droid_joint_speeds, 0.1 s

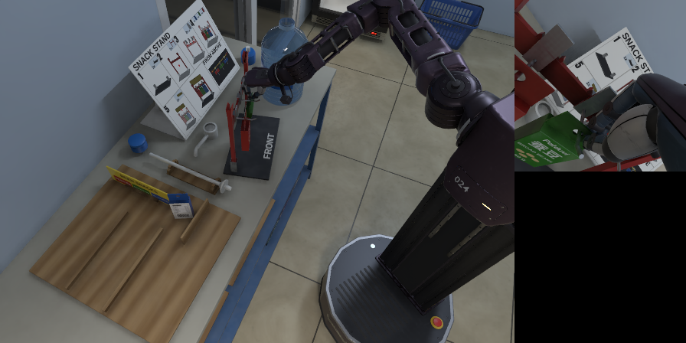R joints 68 113 -94 114 27 -49 78, 298 -595 214, 4 -31 -95, 70 -67 24, 0, tips 13 32 105, 20 41 105, 7 43 105, -9 36 47, -18 36 43. Torso joints 710. Base. Camera 695 94 962, -30 -49 -82, -86 52 0

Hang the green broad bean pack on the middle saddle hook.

[-0.01, -0.01, 0.02, -0.01, 0.02, -0.01, -0.02, 1.00, 0.000, 0.000, 0.000, 0.000, 0.000, 0.000, 0.000, 0.000, 0.000, 0.000, 0.000, 0.000, 0.000, 0.000, 0.000, 0.000, 0.000, 0.000, 0.00]
